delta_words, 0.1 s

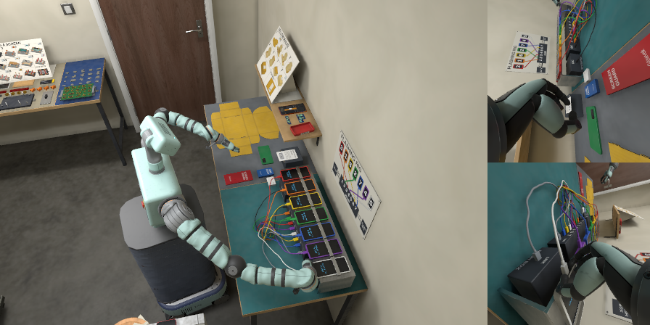R 259 1506 689, 53 84 10, -23 2 97, 9, tips 14 24 91, 15 55 92, 5 37 62. L -94 1490 1428, 49 81 33, -73 17 66, 7, tips 15 -25 90, 15 -54 91, 6 -37 62. Base. Camera 1635, -3 75 67, 100 3 0

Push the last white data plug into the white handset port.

R left 4 up 10 near 2 tipaway 0t500500500i500500500m500500500 L right 0 open 1t501500500i500500500m500500500 B500500500
